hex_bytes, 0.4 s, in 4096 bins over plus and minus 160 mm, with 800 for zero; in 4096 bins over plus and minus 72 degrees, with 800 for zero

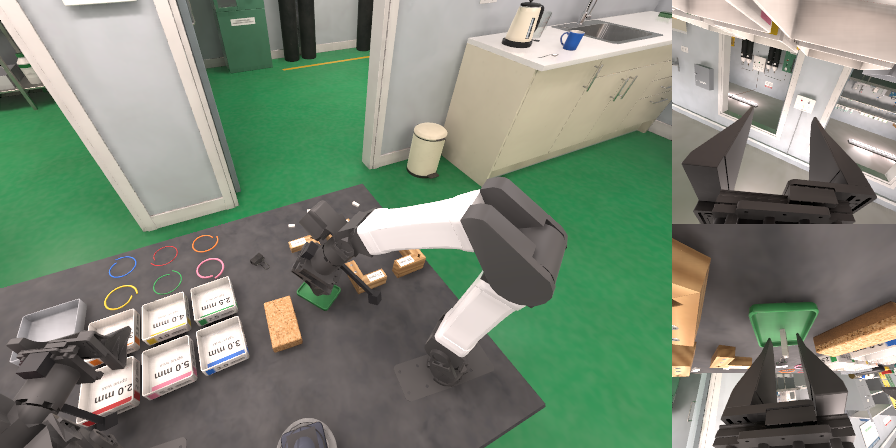R -37 617 392, -50 85 17, -32 0 -95, 32. L -425 538 240, -8 13 99, -100 5 -8, 75. Camera 647, 0 72 70, 100 0 0

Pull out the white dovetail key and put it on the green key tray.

81B8227017ED83E81433E800800800800800800000
